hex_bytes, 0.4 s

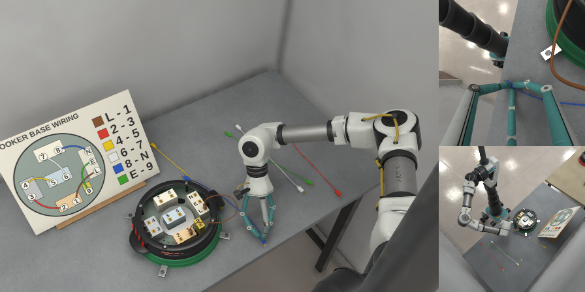R 143 1113 588, 11 87 -48, -20 49 85, 7, tips 0 -10 200, 8 5 200, -9 5 200. Base. Camera 1127, 1 77 64, 100 -1 0

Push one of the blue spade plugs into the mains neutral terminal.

7EB75B85C7E969A589EF580080080080D8007FC80680C7FA800800800
